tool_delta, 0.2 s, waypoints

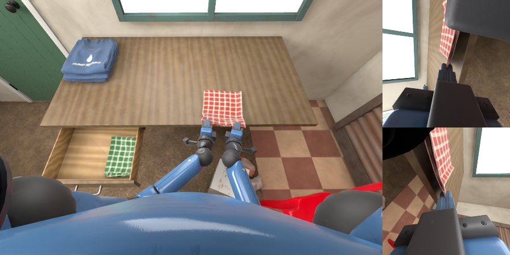R 229 730 404, 31 35 88, 4 -93 36, 3. L 80 730 419, 13 37 92, -4 93 -37, 3. Base. Camera 1595, 0 88 47, 100 0 0

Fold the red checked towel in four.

R507541479512502496501 L490460478490498499497 B500500500
